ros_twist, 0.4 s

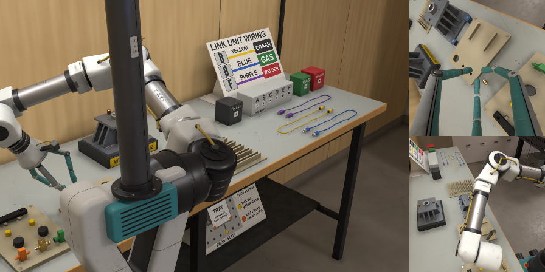R 533 -109 90, 2 -57 -82, -19 80 -57, 26, tips 0 -20 199, 17 10 199, -16 10 199. Base. Camera -668 410 868, 69 -58 -44, -64 -77 2

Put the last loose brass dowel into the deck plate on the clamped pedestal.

twist: {linear: {x: 0.036, y: 0.021, z: -0.114}, angular: {x: -0.25, y: -0.13, z: -0.14}}
gripper: {position: 0.025}
thumb: {thumb_x: 0.000, thumb_y: 0.000, thumb_z: 0.000}
index: {index_x: 0.000, index_y: 0.000, index_z: 0.000}
middle: {middle_x: 0.000, middle_y: 0.000, middle_z: 0.000}
cmd_vel: {linear: {x: 0.000, y: 0.000}, angular: {z: 0.000}}
